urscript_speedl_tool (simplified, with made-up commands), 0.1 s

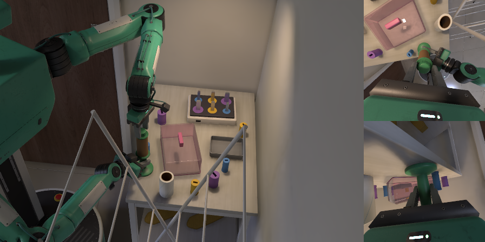R -107 1280 1029, 55 48 69, -78 0 63, 29. L -108 1104 1025, 0 100 0, -46 0 -89, 41. Base. Camera 1334, 2 72 70, 100 -3 0

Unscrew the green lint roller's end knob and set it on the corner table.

right: speedl(in_tool([0.000, 0.000, 0.000, 0.00, 0.00, 0.00]), a=5)
right: rq_move(253)
left: speedl(in_tool([0.000, -0.004, -0.003, -0.04, -0.01, 1.90]), a=5)
left: rq_move(253)
set_base([0.000, 0.000, 0.00])
